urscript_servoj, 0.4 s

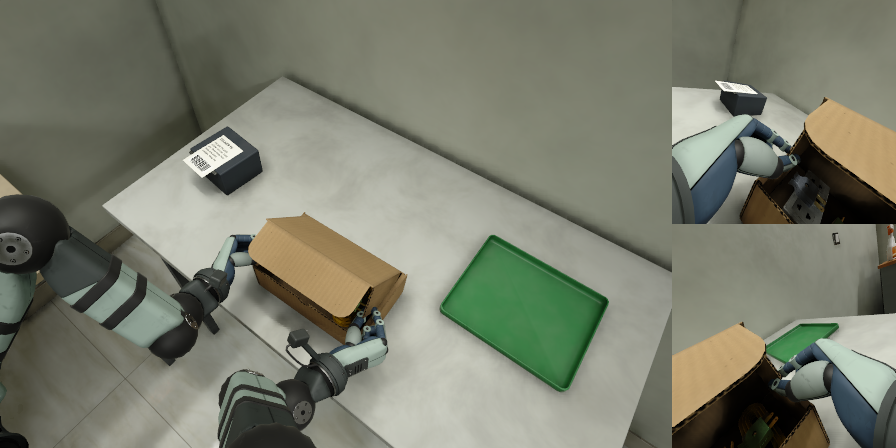R joints 135 -2 38 121 72 48 124, 575 -102 100, 83 47 -30, 50 -86 2, 0, tips 13 33 105, 14 45 106, 5 38 52, -8 36 47. L joints 134 4 40 125 75 49 123, 566 122 100, 83 -47 -31, -49 -87 0, 0, tips 14 -34 104, 15 -45 105, 6 -38 53, -8 -37 47. Torso joints 567. Base. Camera 312 -243 769, 45 37 -81, 62 -78 -1
servoj([2.3483, -0.0427, 0.6604, 2.1123, 1.2588, 0.8306, 2.1573]) # right
rq_move(255) # right
set_thumb([0.013, 0.033, 0.105]) # right
set_index([0.014, 0.045, 0.106]) # right
set_middle([0.005, 0.038, 0.052]) # right
set_ring([-0.008, 0.036, 0.047]) # right
servoj([2.3394, 0.0619, 0.6952, 2.1736, 1.3059, 0.8608, 2.1397]) # left
rq_move(255) # left
set_thumb([0.014, -0.034, 0.104]) # left
set_index([0.015, -0.045, 0.105]) # left
set_middle([0.006, -0.038, 0.053]) # left
set_ring([-0.008, -0.037, 0.047]) # left
set_torso([0.567])
set_base([0.000, 0.000, 0.0000])

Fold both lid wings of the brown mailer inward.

servoj([2.3444, -0.0307, 0.6622, 2.1082, 1.2230, 0.8409, 2.1196]) # right
set_thumb([0.013, 0.032, 0.105]) # right
set_index([0.013, 0.045, 0.106]) # right
set_middle([0.005, 0.038, 0.053]) # right
servoj([2.3365, 0.0657, 0.6967, 2.1710, 1.2939, 0.8606, 2.1257]) # left
set_thumb([0.015, -0.049, 0.098]) # left
set_index([0.017, -0.029, 0.097]) # left
